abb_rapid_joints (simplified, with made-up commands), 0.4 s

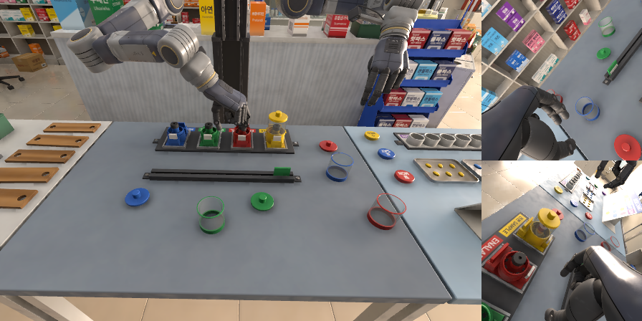R joints 29 69 -83 91 88 -66 -32, 436 18 114, -1 -1 -100, 2 100 -1, 35, tips 15 12 124, 15 81 125, 7 43 74, -9 40 66, -21 40 59. L joints 95 87 -82 107 96 -62 -10, 425 373 202, 0 0 -100, -93 36 0, 29, tips 15 -25 125, 23 -69 126, 6 -69 125, -10 -40 66, -21 -39 60. Torso joints 566. Base. Camera 982 36 445, -77 1 -64, 0 100 2
T_ROB_R: MoveAbsJ [28.7,69.2,-82.7,91.2,88.2,-65.5,-31.9], v10, fine, tool0;
T_ROB_R: g_MoveTo 34.9;
T_ROB_R: Set_thumb [14.6,12.0,123.9];
T_ROB_R: Set_index [14.7,80.7,125.1];
T_ROB_R: Set_middle [6.6,43.1,73.8];
T_ROB_R: Set_ring [-9.5,40.3,66.4];
T_ROB_R: Set_little [-21.5,39.6,59.2];
T_ROB_L: MoveAbsJ [94.8,86.9,-82.4,106.6,95.7,-61.7,-10.5], v10, fine, tool0;
T_ROB_L: g_MoveTo 29.3;
T_ROB_L: Set_thumb [15.3,-24.8,124.8];
T_ROB_L: Set_index [23.5,-69.3,125.7];
T_ROB_L: Set_middle [6.2,-68.8,125.2];
T_ROB_L: Set_ring [-10.1,-40.0,66.1];
T_ROB_L: Set_little [-21.3,-38.6,59.7];
Set_torso [566.2];
Set_base [0.0,0.0,0.0];

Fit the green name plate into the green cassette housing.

T_ROB_R: MoveAbsJ [10.6,70.9,-79.5,70.5,89.3,-61.9,-36.0], v300, fine, tool0;
T_ROB_R: g_MoveTo 35.0;
T_ROB_R: Set_thumb [14.6,11.9,123.9];
T_ROB_R: Set_index [14.7,80.3,125.1];
T_ROB_R: Set_middle [6.6,43.1,73.9];
T_ROB_R: Set_ring [-9.5,40.4,66.5];
T_ROB_R: Set_little [-21.6,39.7,59.0];
T_ROB_L: MoveAbsJ [94.8,86.9,-82.3,106.7,95.8,-61.7,-10.5], v10, fine, tool0;
T_ROB_L: Set_thumb [15.5,-24.6,124.6];
T_ROB_L: Set_index [23.5,-69.4,125.7];
T_ROB_L: Set_middle [6.2,-68.4,125.2];
T_ROB_L: Set_ring [-10.2,-40.1,65.5];
T_ROB_L: Set_little [-20.9,-38.7,59.4];
Set_base [0.1,-0.1,0.0];
